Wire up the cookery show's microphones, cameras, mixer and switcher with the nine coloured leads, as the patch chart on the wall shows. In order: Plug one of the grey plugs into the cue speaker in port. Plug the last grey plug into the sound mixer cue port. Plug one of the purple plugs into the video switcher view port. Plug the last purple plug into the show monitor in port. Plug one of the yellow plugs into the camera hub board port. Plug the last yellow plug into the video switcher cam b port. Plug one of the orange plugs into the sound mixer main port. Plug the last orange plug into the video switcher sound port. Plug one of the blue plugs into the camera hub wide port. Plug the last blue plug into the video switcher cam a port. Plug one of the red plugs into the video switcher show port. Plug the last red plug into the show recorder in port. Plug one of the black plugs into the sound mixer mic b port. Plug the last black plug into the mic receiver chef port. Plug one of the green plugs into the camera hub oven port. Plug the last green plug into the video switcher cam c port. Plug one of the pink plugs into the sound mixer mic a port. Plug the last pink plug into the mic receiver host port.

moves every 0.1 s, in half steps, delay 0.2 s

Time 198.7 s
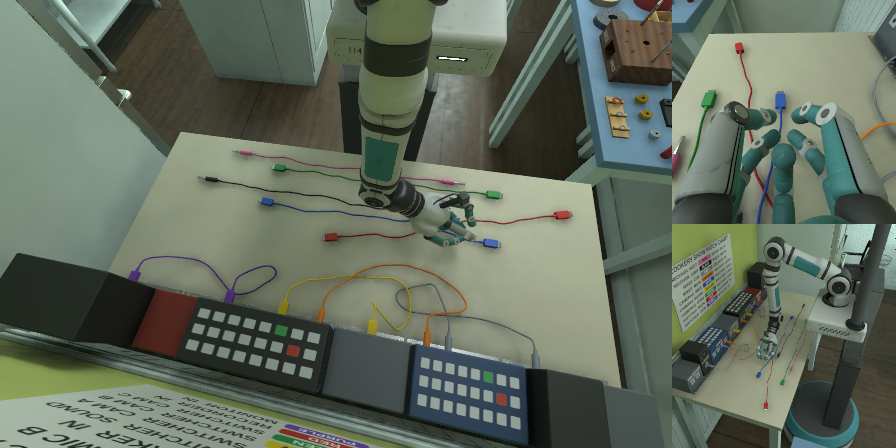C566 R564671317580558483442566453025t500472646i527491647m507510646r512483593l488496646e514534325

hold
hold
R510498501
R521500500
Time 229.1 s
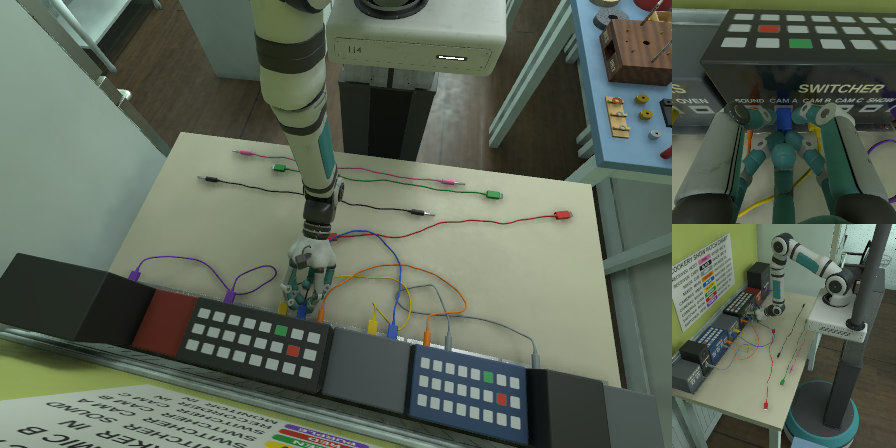C566 R471669278479553418451567556023t500472646i527491647m505508645r512483593l492499644e486534333

R499498503
R499498503l506503496
Rm494495496
hold
Rm503505500l495498500
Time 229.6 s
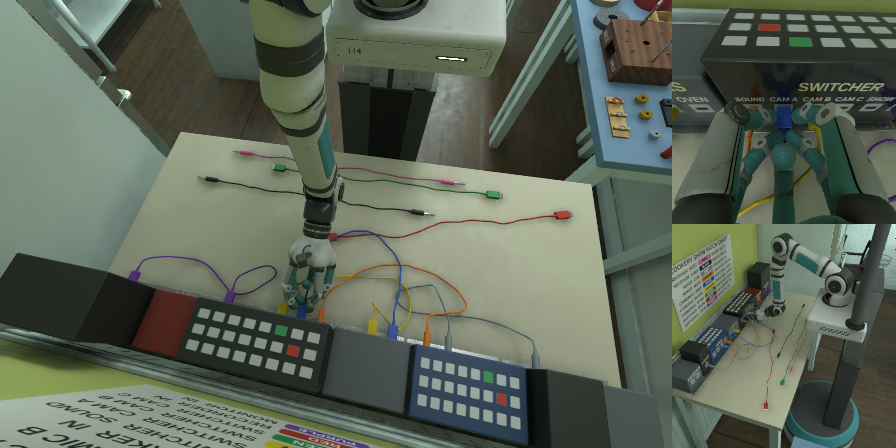C566 R471669278479553418451567556023t500472646i527491647m506507645r512483593l493497644e486534333

Rm504505500l494498500
Rm504505500l493498500
Rl496499501
R499498503m500500501l500500502
Rm498498501l503501501
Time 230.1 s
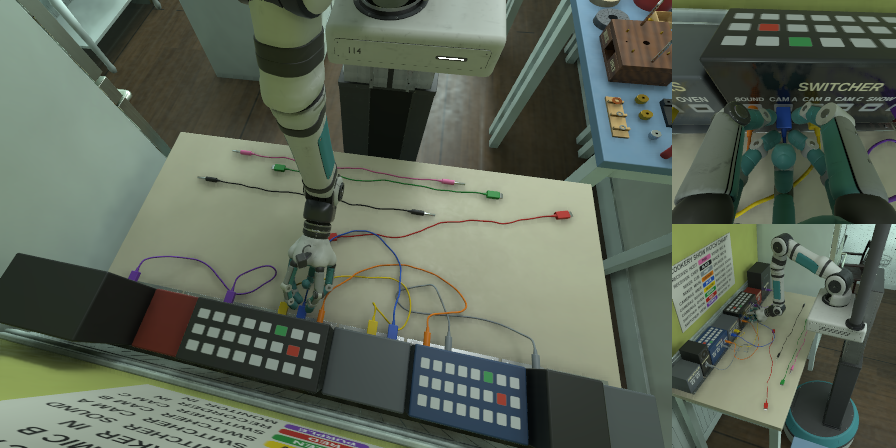C566 R471669278479553418451567556026t500472646i527491647m509511644r512483593l487495644e486534333

Rm497497501l503501501
Rm498499501l501501501
hold
Rl500500501
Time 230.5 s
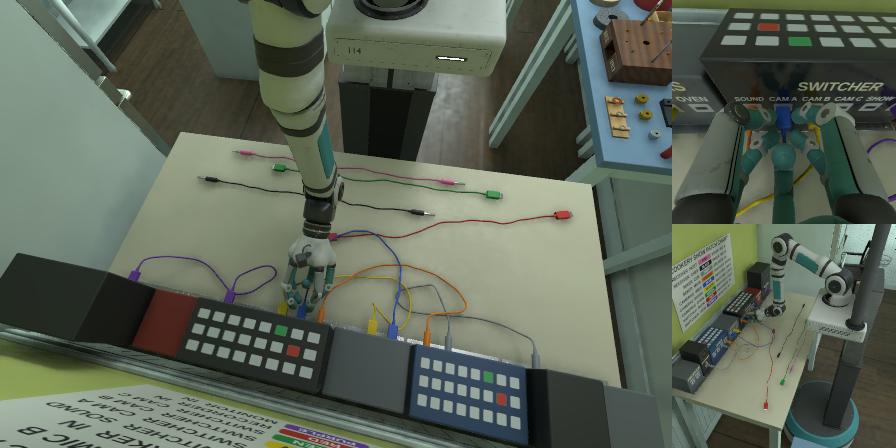C566 R471669278479553418451567556025t500472646i527491647m508510646r512483593l488496646e486534333

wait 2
R500490504
R502482508
R512474514500496500500
R525470520500490500500
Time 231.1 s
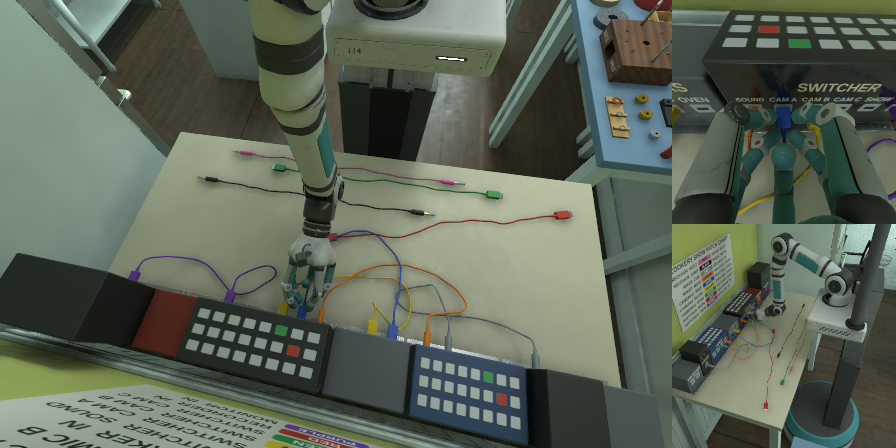C566 R471667279479553418451567556025t500472646i527491647m507510646r512483593l488496647e486532333

R547474527502482499500
R566482532502474499500
R581488535502466499500
R588494536502462499500
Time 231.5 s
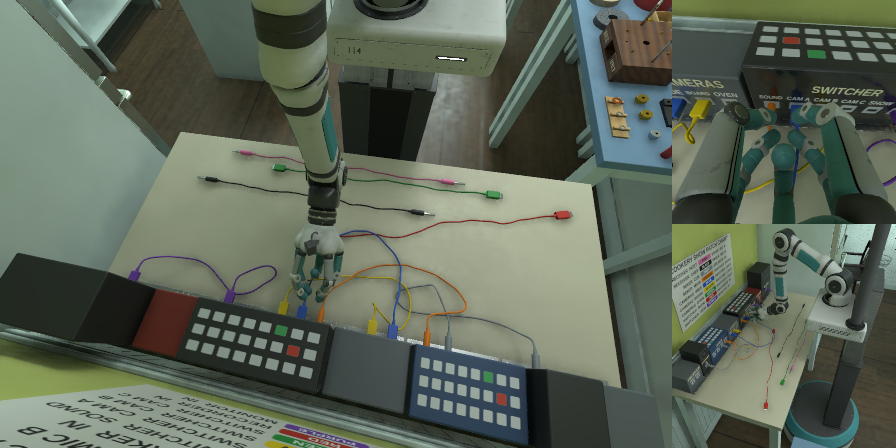C566 R481662284489554416444566550025t500472646i527491647m507510646r512483593l488496647e487527335

R593496536502462499500
R596496536502462499500
R595496535502460499500
R593496536504460498500
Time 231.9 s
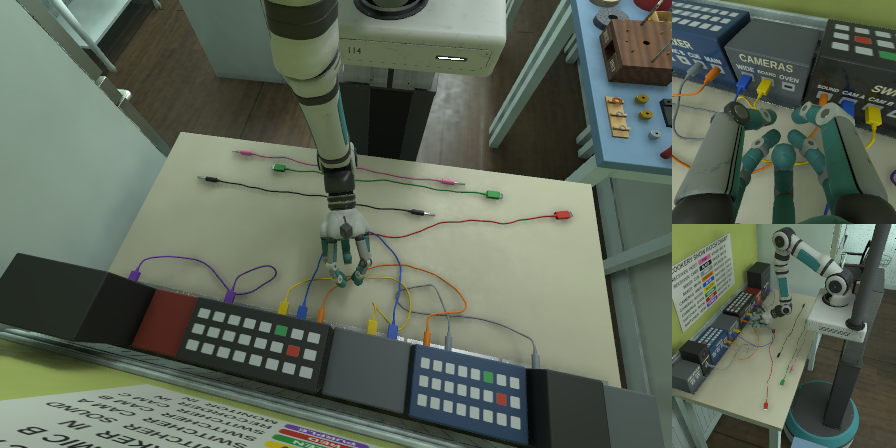C566 R502661291512555417433566534025t500472646i527491647m507510646r512483593l488496647e491525334

R593496536504460498500
R593496536503460496500
R595496535501460497500
R595498535502460499500
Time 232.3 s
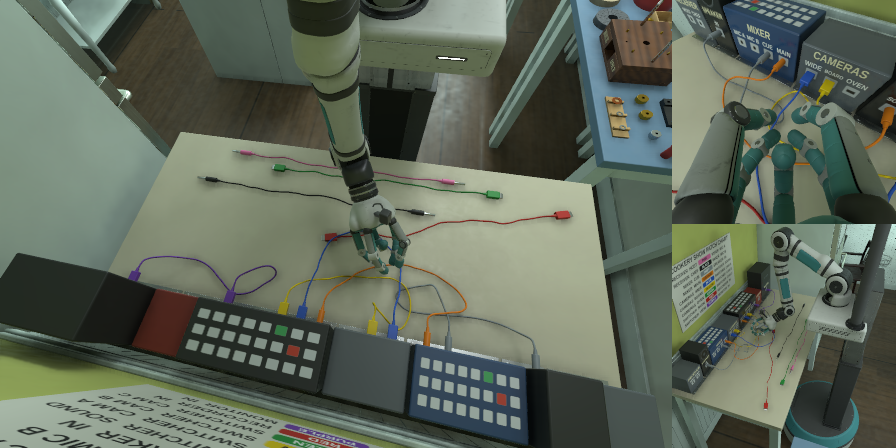C566 R523661299536557426426566515025t500472646i527491647m507510646r512483593l488496647e496524333

R595500535502460499500
R595500535502460499500
R595502535502460499500
R594502533502460499500
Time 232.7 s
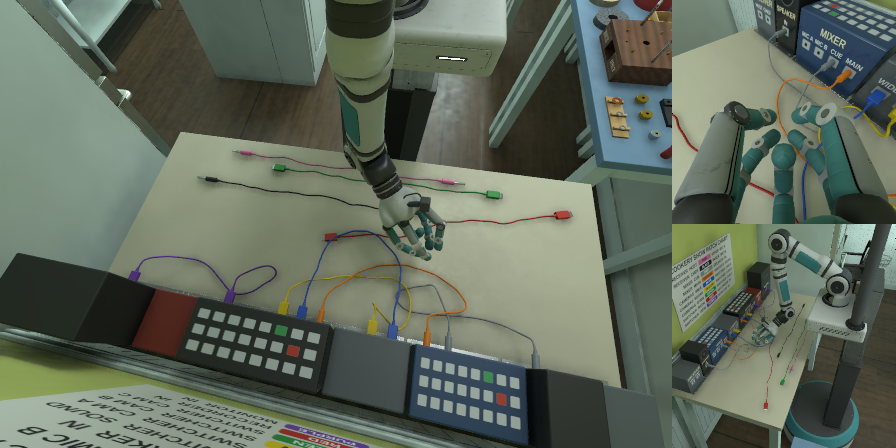C566 R544661306555558440425566494025t500472646i527491647m507510646r512483593l488496647e507524330

R592504534499460498500
R594504533499460498500
R595504535500462500500
R595504535502462499500
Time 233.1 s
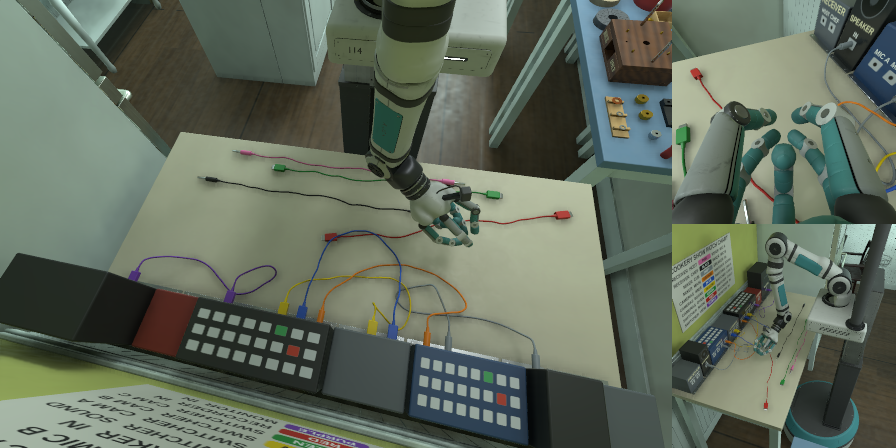C566 R565662313571557459430566472025t500472646i527491647m507510646r512483593l488496647e521525329

R594504533502460499500
R594504533499460498500
R594504533499462498500
R594506533500462500500
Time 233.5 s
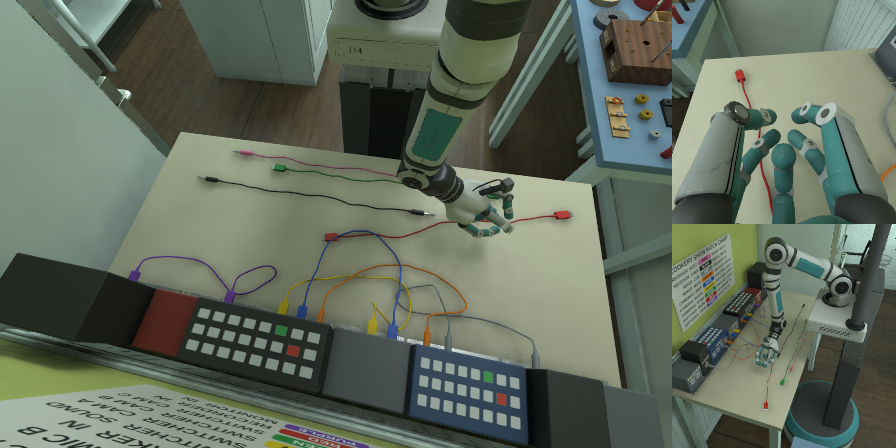C566 R586663321579558481441566454025t500472646i527491647m507510646r512483593l488496647e537526330

R587510529500466500500
R576514526500470500500
R559524520500480500500
R543532513501488497500
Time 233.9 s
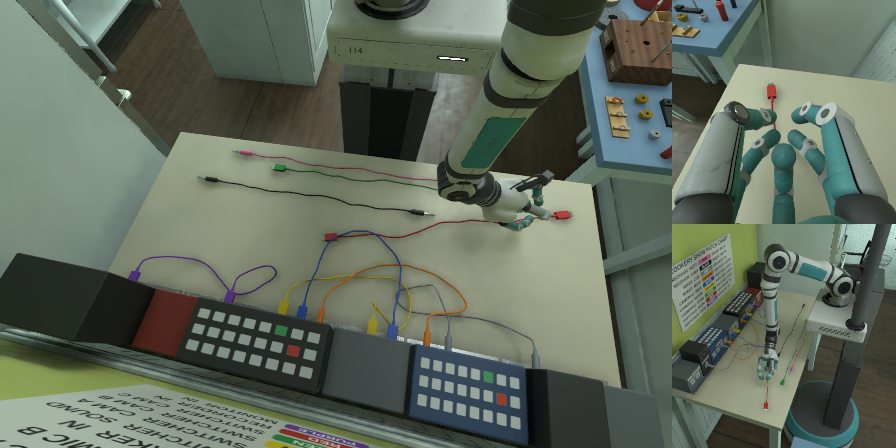C566 R606666328582558501454566440025t500472646i527491647m507510646r512483593l488496647e551528333

R529530507
R515522503
R506512503
hold
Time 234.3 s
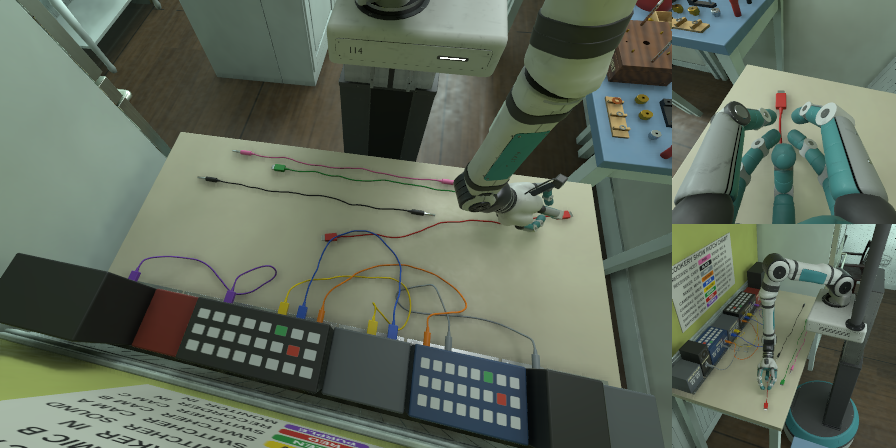C566 R613673329582557506458567438025t500472646i527491647m507510646r512483593l488496647e557535333

hold
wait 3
R496498502
hold
hold
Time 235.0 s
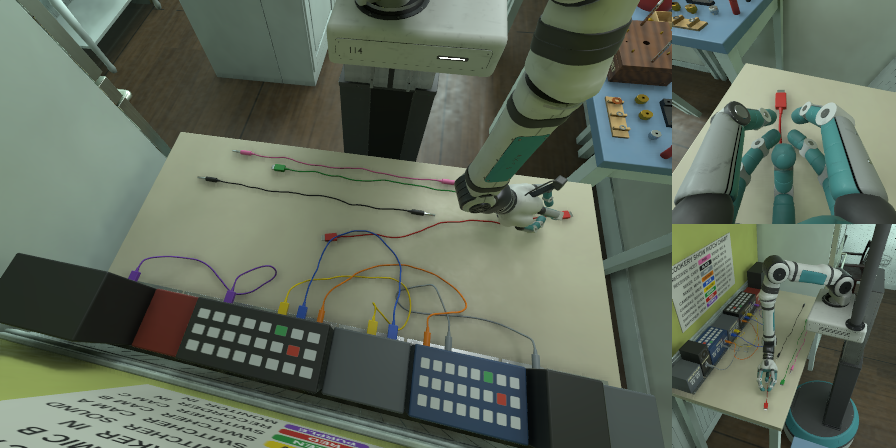C566 R613673329582557506458567438025t500472646i527491647m507510646r512483593l488496647e558536333

hold
R509498504
R522500506
R537504509498500501500
R545508512
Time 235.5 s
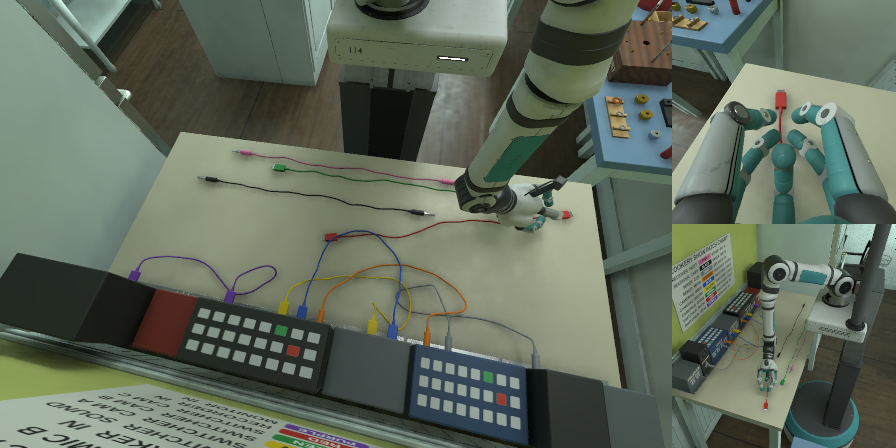C566 R614673330582557506458567438025t500472646i527491647m507510646r512483593l488496647e560536334

R544514510
R536522507
R521524505
R509522504
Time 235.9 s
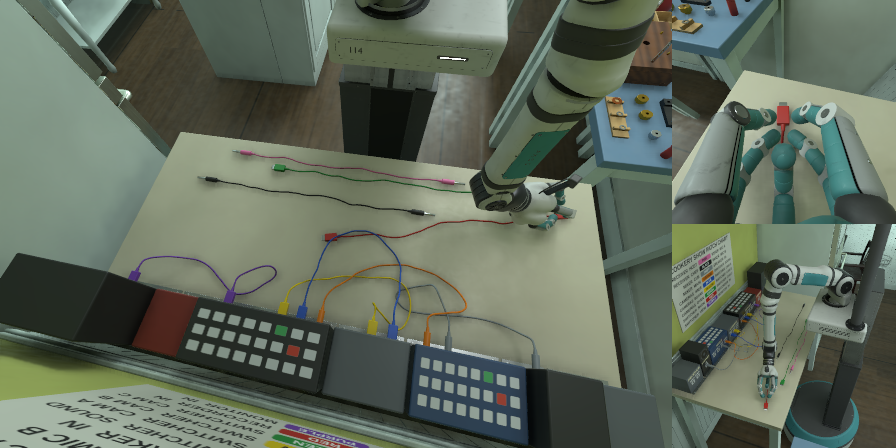C566 R625677331582557506458566438025t500472646i527491647m507510646r512483593l488496647e567540337

R504514503
R501506502
R499502503
Rm499501501l499502500
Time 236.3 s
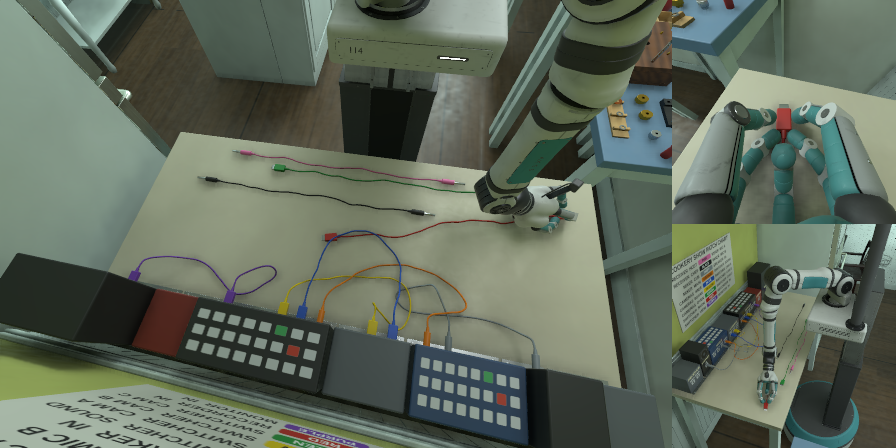C566 R626680331582557506458566438025t500472646i527491647m507509646r512483593l489495647e569543337

Rm499502502l498503500
Rm498502502l497504500
Rm498503502l496505500
Rm493495497l507507497
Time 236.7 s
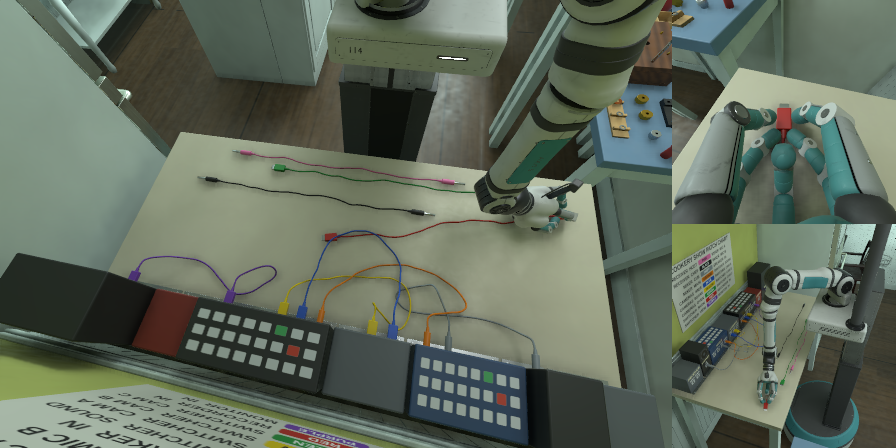C566 R626680331582557505458566438024t500472646i527491647m507508647r512483592l489495646e569543337

R499502503m490490491l513506491
R499502503501500502500
Rl511506492
Rm492494495l506504496
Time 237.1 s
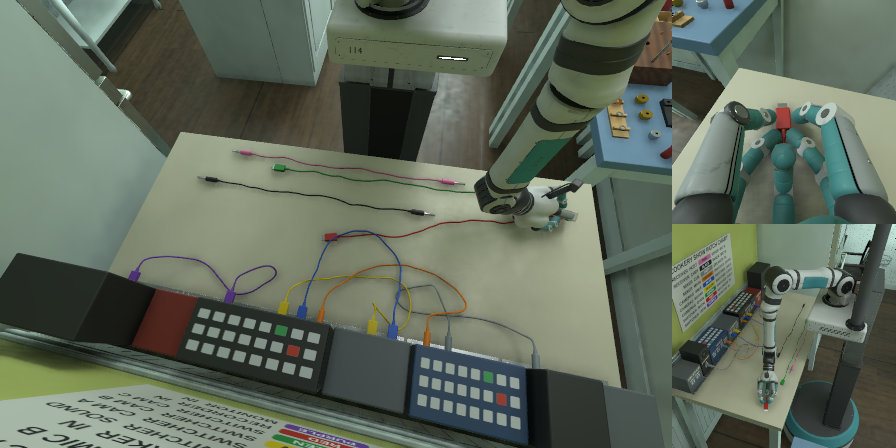C566 R626681331581558505457566438022t500472646i527491647m506506645r512483592l492497644e569543337

Rm493495495
hold
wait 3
R499494503
R498484501
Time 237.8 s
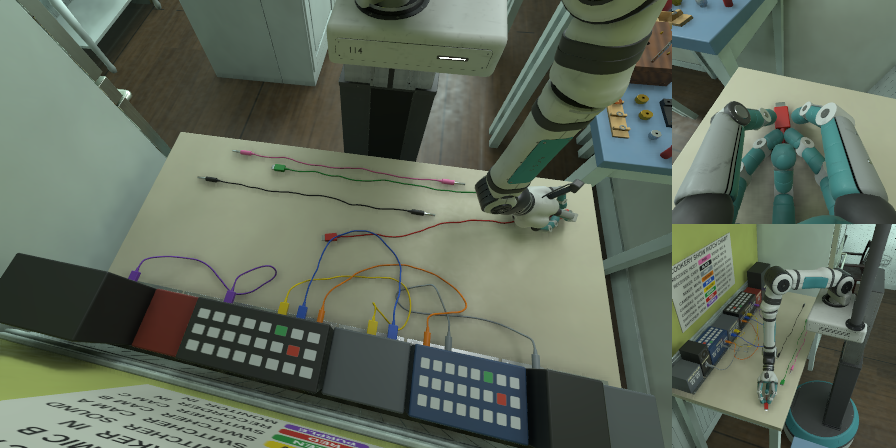C566 R626681331581558506457566438022t500472646i527491647m505505645r512483592l492497644e569543337

R494470501499502498500
R485456502499504498500
R465454499500508500500
R443458493500516500500
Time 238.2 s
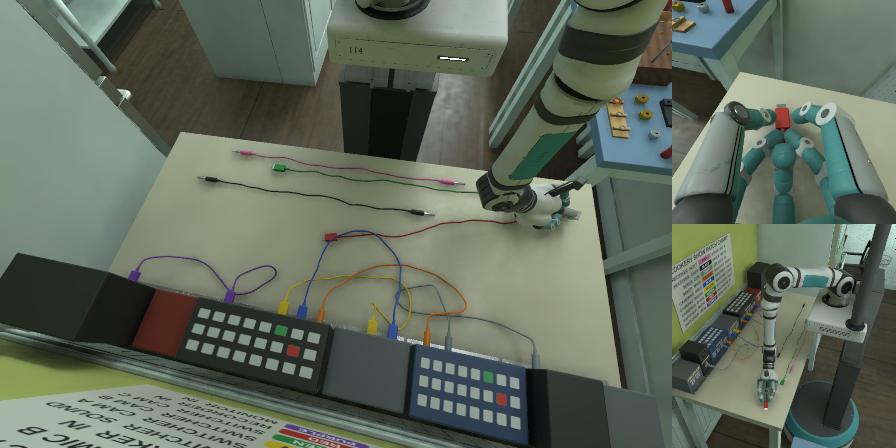C566 R625675331582558504457566439022t500472646i527491647m505506645r512483593l492497644e567538338

R419468490500524500500
R404478487500528500500
R396486485500528500500
R394488486499530498500
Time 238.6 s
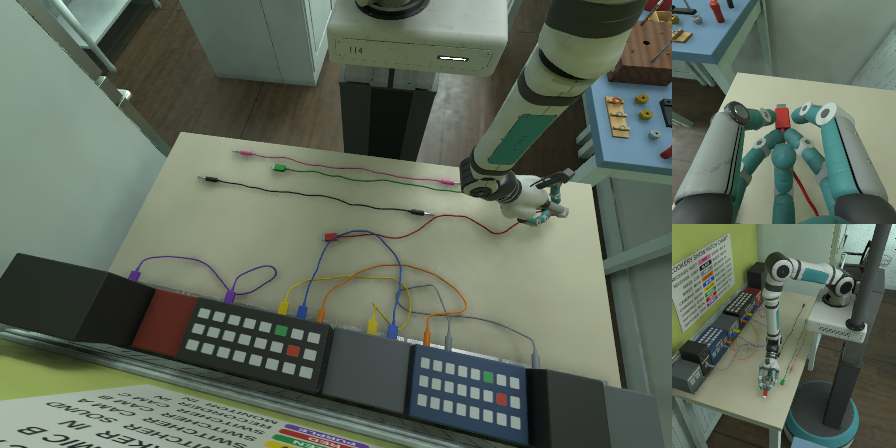C566 R609668328581558491447566447022t500472646i527491647m505506645r512483593l492497644e557530335

R394488486499530498500
R396486486500530500500
R396486486500530500500
R396486486500530500500
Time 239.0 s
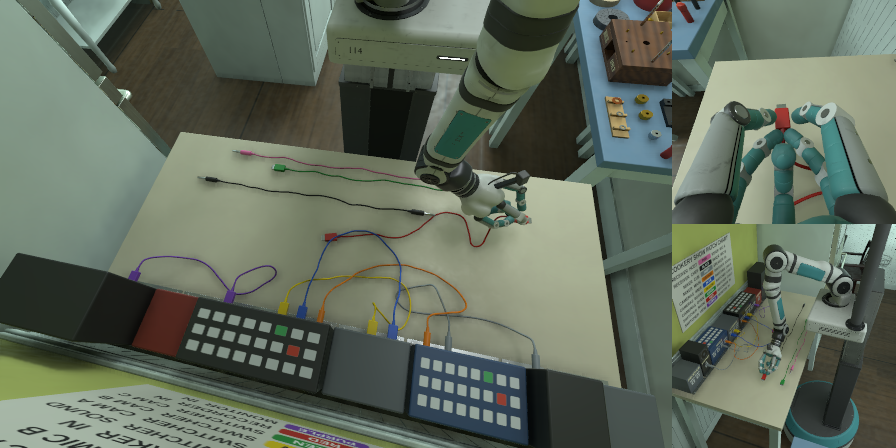C566 R586666324577557474437566460022t500472646i527491647m505506645r512483593l492497644e540529329

R394488486500532500500
R396488485500532500500
R396488485500530500500
R396488485499530503500
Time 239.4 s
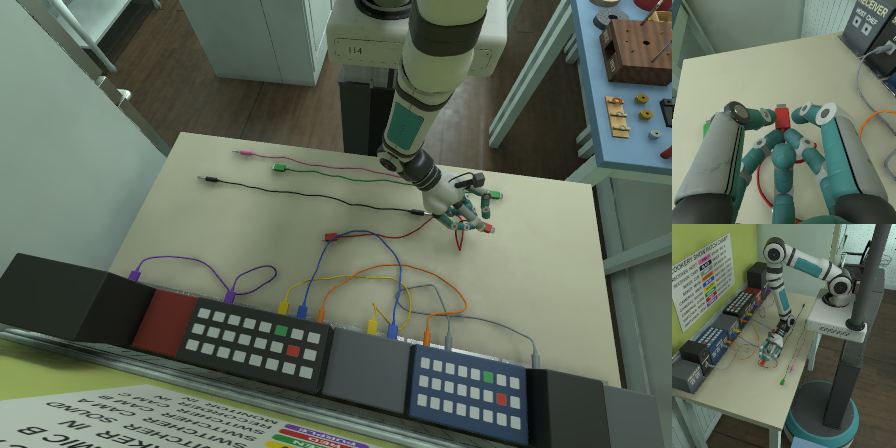C566 R563663320569557456430567475022t500472646i527491647m505506645r512483593l492497644e519528328

R396488485501530502500
R396488485500530500500
R396490485500532500500
R396494485500532500500
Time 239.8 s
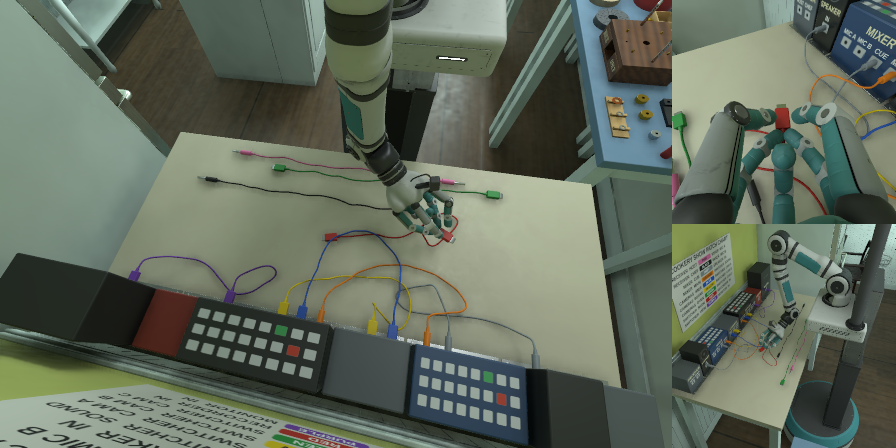C566 R540661316558558442426566492022t500472646i527491647m505506645r512483593l492497644e497525332

R396498485500530500500
R396500485498530501500
R396502485498532501500
R396502482501532502500
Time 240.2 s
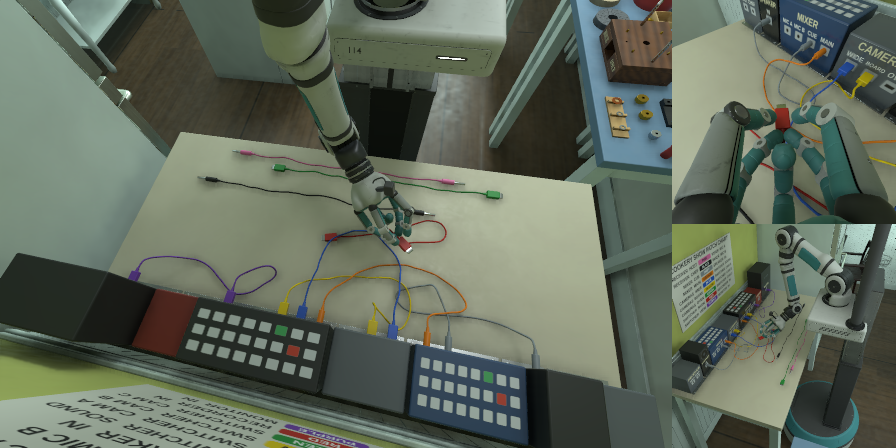C566 R517661312543557431426566509022t500472646i527491647m505505645r512483593l492497644e480525340

R396502482501532502500
R397502484500532500500
R397502484500532500500
R397502484501530502500
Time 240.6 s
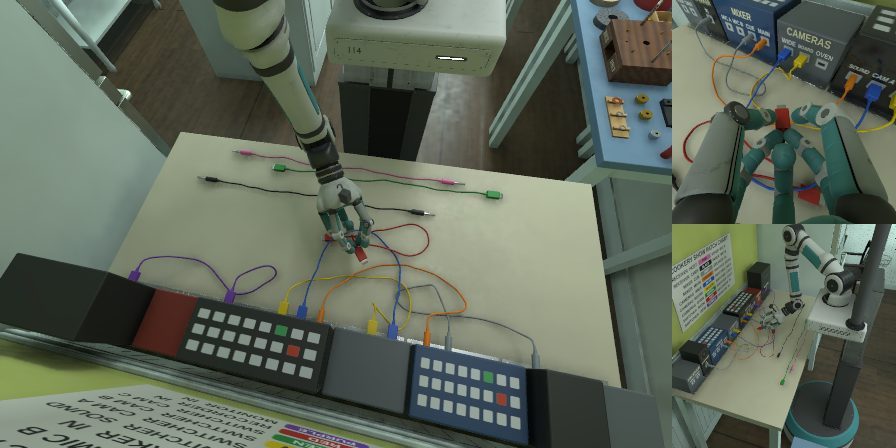C566 R494661308526558422430566526022t500472646i527491647m505505645r512483593l492497644e470524347

R396502482501530502500
R396500482500532500500
R397500484498532501500
R399502483499532503500
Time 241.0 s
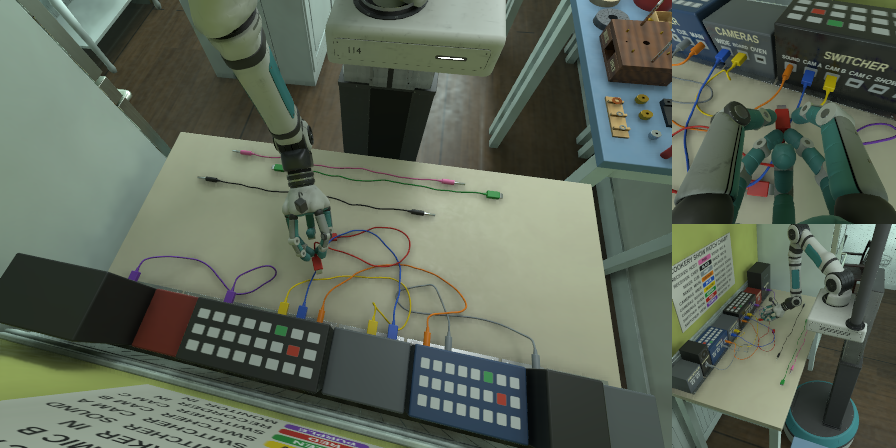C566 R468662303505558419439566543020t500472646i527491647m503504644r512483593l493498643e464524353

R401502482501530502500
R410504481500528500500
R428506481500522500500
R449510478501516502500
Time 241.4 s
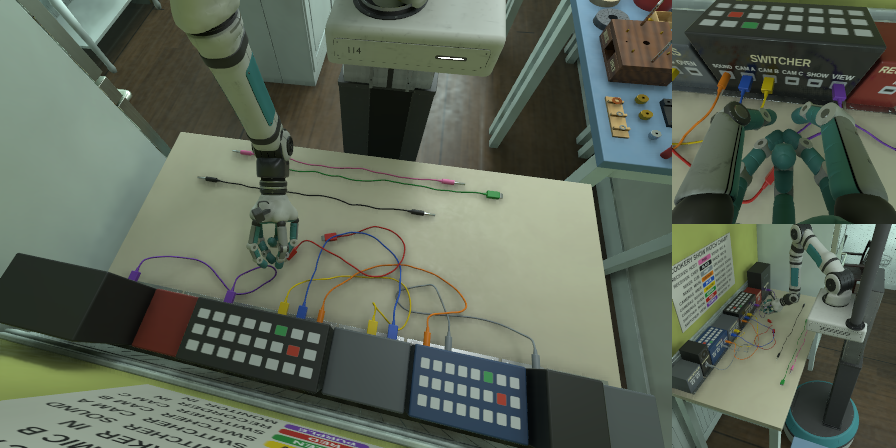C566 R447663299488557419449566555020t500472646i527491647m503504644r512483593l493498643e461525355

R472514474
R488516475
R497514481
R498510488
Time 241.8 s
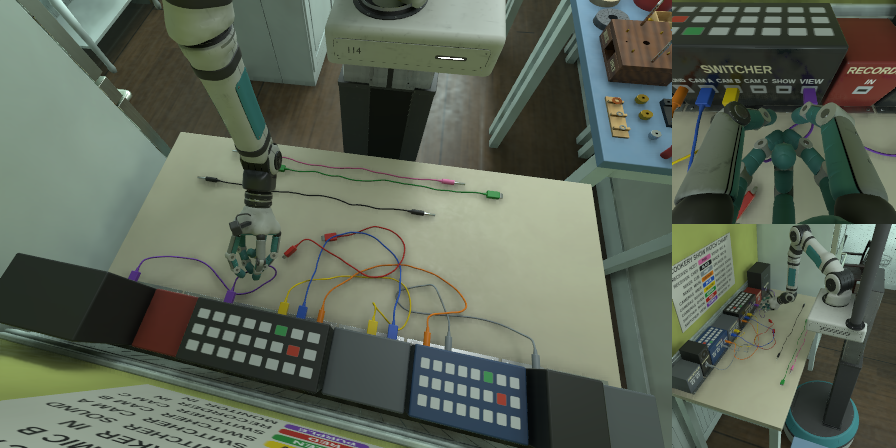C566 R441666294484558420451566557020t500472646i527491647m503504644r512483593l493498643e461529353

R498504492
hold
R503500501
hold
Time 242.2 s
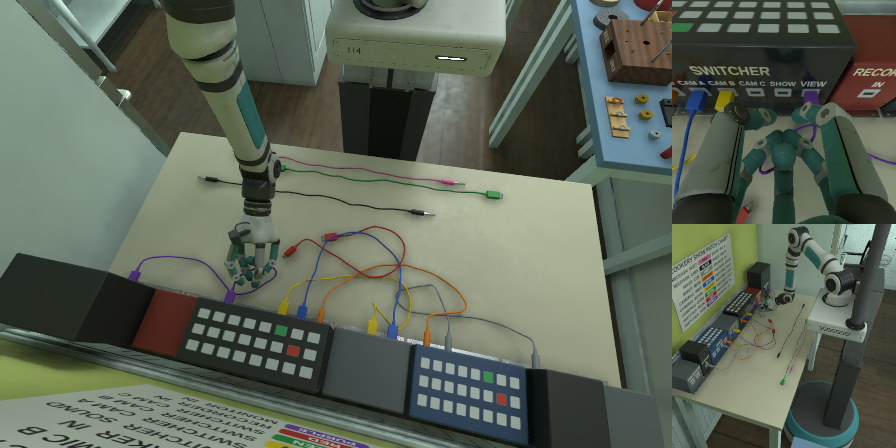C566 R441668292484558420451566557020t500472646i527491647m503504644r512483593l493498643e461531352

R501498502
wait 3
R503498501
hold
hold
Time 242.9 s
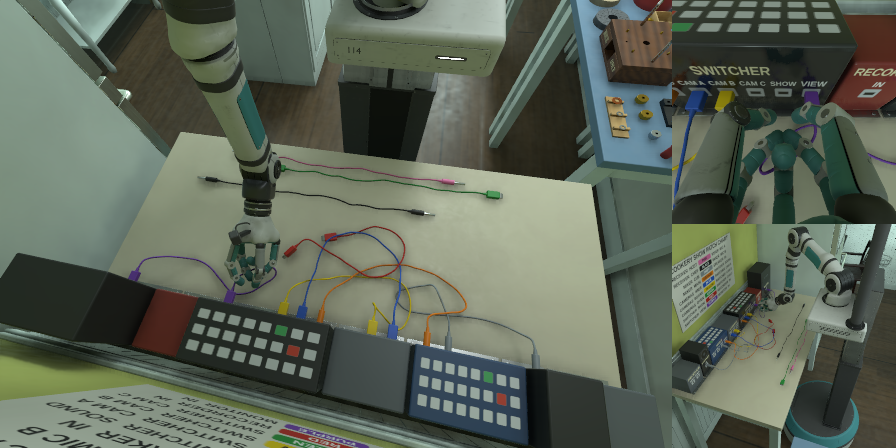C566 R441668291484558420451566558020t500472646i527491647m503504644r512483593l493498643e461531352

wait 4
R503492505
R502482508
R502468512
R505460518
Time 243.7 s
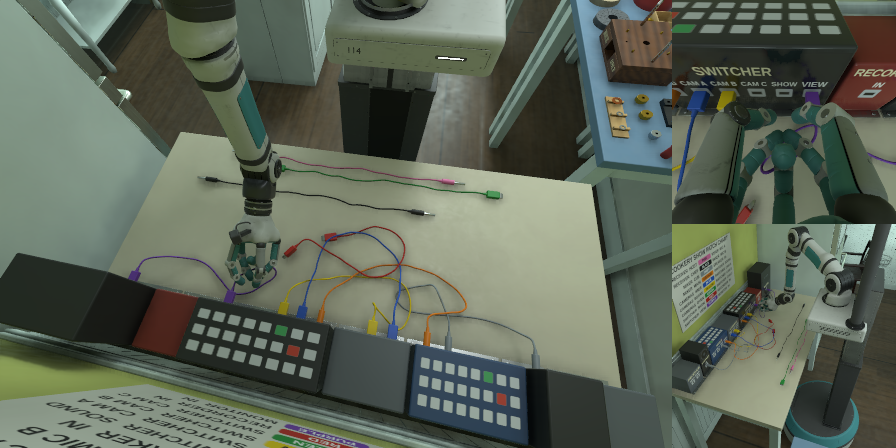C566 R441666292484558420451566558020t500472646i527491647m503504644r512483593l493498643e461529352

R511462533
R514470547
R521486566499500498500
R526504580
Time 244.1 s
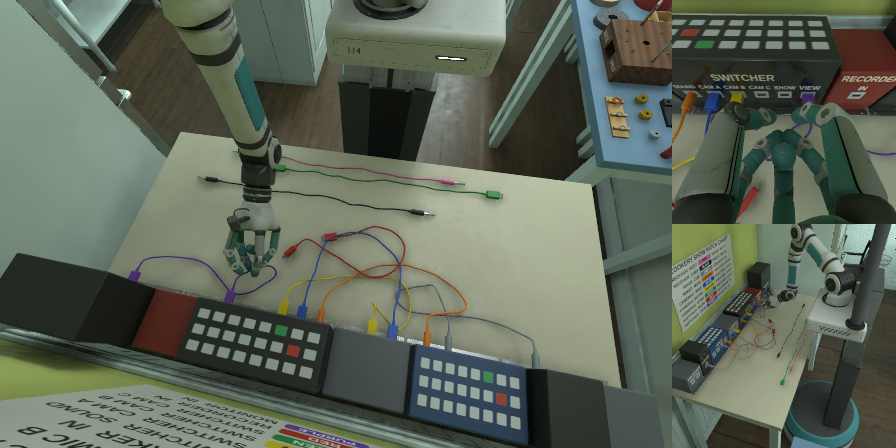C566 R443659299484558420451566558020t500472646i527491647m503504644r512483593l493498643e462522357

R529514585
R529516585498500501500
R525518578
R522522565
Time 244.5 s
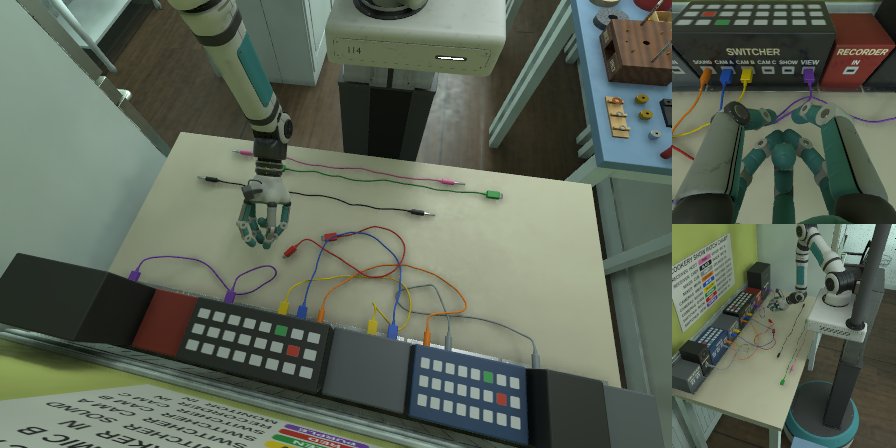C566 R449661316484558420452566557020t500472646i527491647m503504644r512483593l493498643e455523364

R516526550
R512530539
R508532532
R507532528
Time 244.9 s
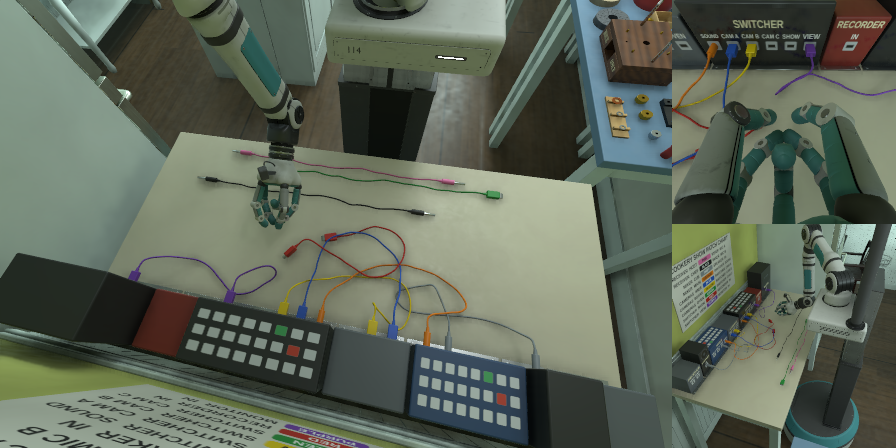C566 R453668328484557420452566557020t500472646i527491647m503504644r512483593l493498643e448531370

R506532527
R506532527
R506530524
R503524519
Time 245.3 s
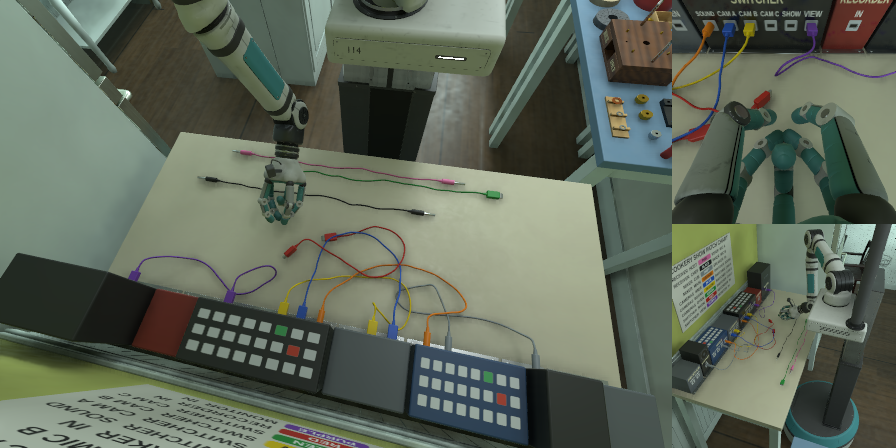C566 R453674333484557420452566557020t500472646i527491647m503504644r512483593l493498643e442539374

R503516510
R503508505
R502504504
hold
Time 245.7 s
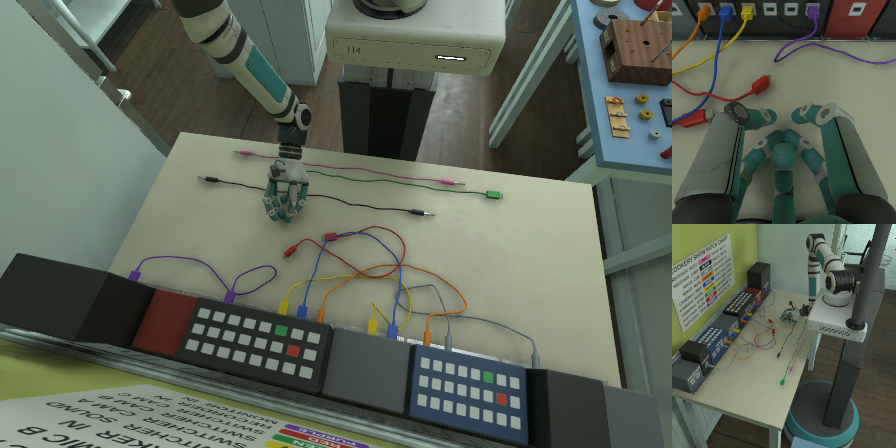C566 R454678336484557420452566557020t500472646i527491647m503504644r512483593l493498643e440544377

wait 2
Rm504506501l494498501
hold
Rl494497500
Rm504506500l494497500
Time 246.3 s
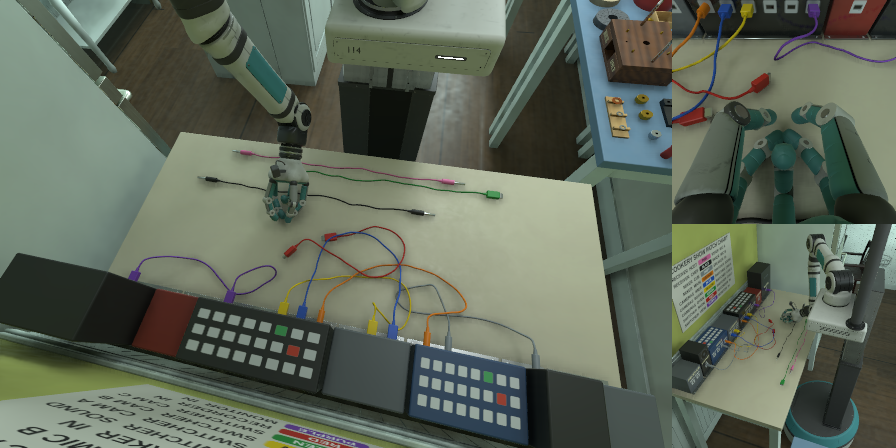C566 R454679336484557420452566557022t500472646i527491647m505506644r512483593l491498644e440544377

Rm504506500l494498500
Rm504506500l493498500
Rm504506500l492498501
Rm505507500l491497501
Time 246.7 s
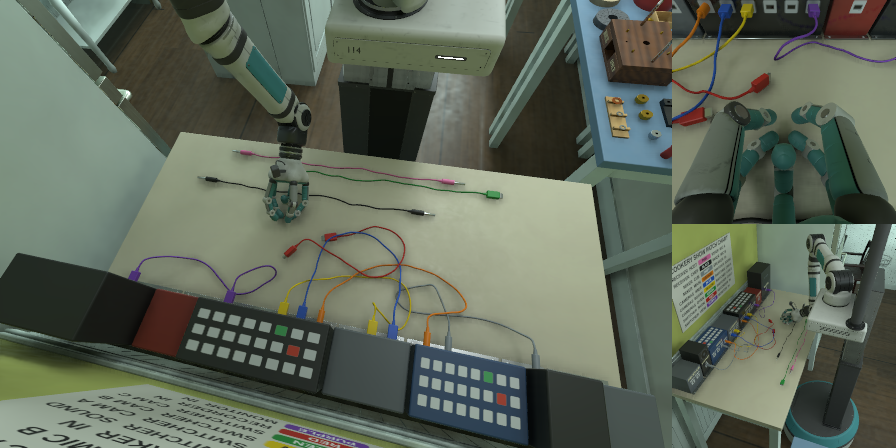C566 R454678336484557420452566557027t500472646i527491647m509513644r512483593l484495644e440544377

Rm505507501l490497502
Rm506508502l490497502
Rm507509502l490497502
Rm507509502l490497501
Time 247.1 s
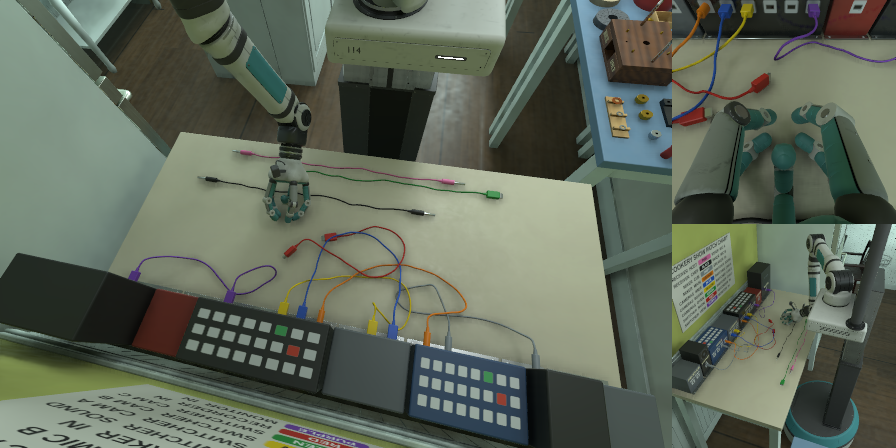C566 R454678336484557420452566557033t500472646i527491647m515520644r512483593l474492645e440544377

Rm505507501
R503492501
R503486501
R501478506m501501500
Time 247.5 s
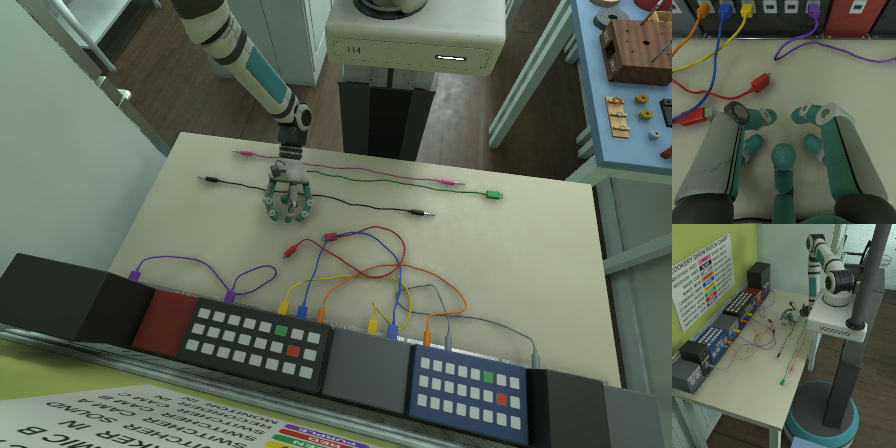C566 R454678336484557420452566557041t500472646i527491647m522530646r512483593l464488646e440544377

R503476514
R507478528
R510486538
R509492541
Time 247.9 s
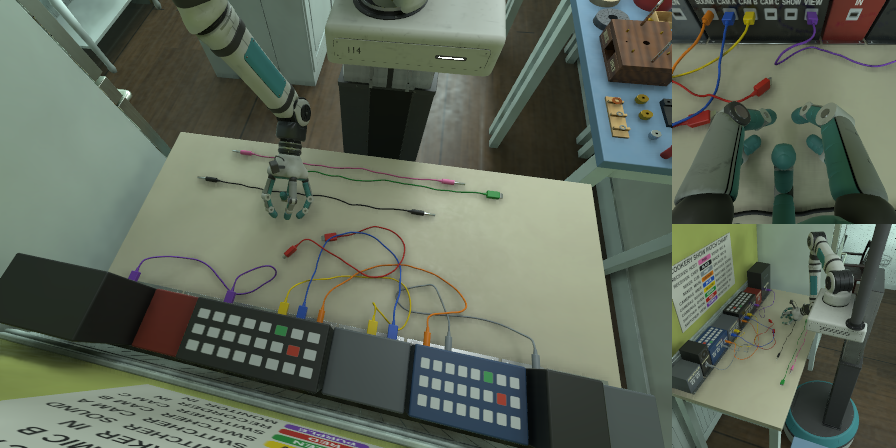C566 R454674338484557420452566557042t500472646i527491647m523531646r512483593l463488646e440540381

R509496541
R508498532
R506498519
R503500510
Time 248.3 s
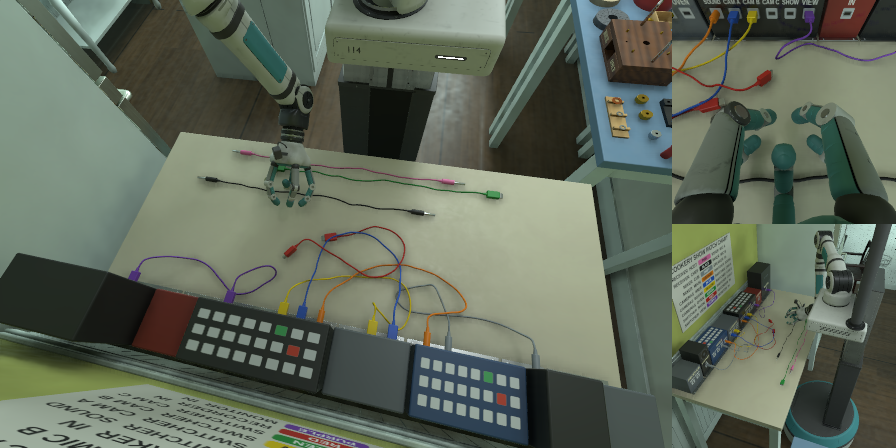C566 R456673346483557420452566557042t500472646i527491647m523531646r512483593l463488646e437540391

hold
hold
R502498499
hold
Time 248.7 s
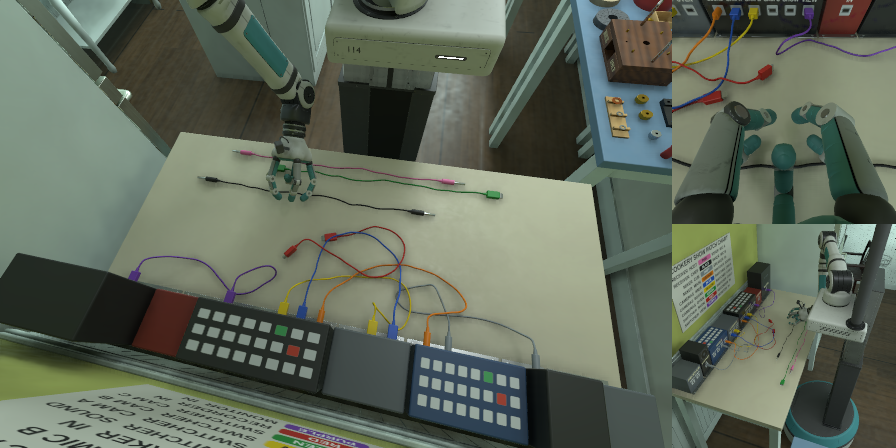C566 R456673348484557420452566557042t500472646i527491647m523531646r512483593l463488646e437540393

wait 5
R502500499
hold
hold
hold
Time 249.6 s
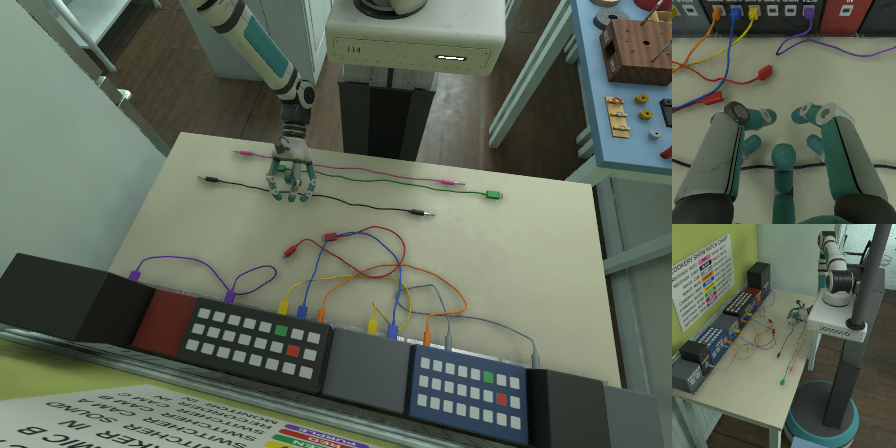C566 R457673348484557420452566557042t500472646i527491647m523531646r512483593l463488646e437540393

Rm496495501l506502501
hold
Rm496495501l506502501
Rm496495501l506502501
Rm496495501l507502501
Rm496494501l507502501
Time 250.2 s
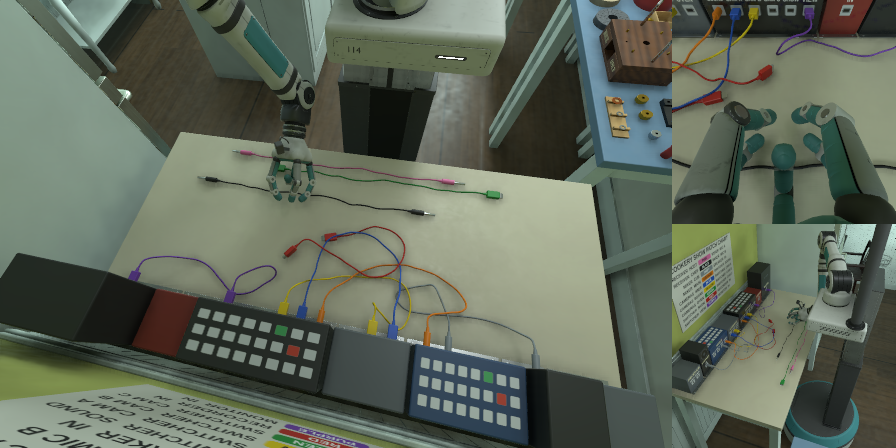C566 R457673348484557420452566557038t500472646i527491647m519526648r512483593l468490648e437540393

Rm496494501l507502501
Rm496494500l507502500
Rm495494500l507502500
Rm494493498l508503499
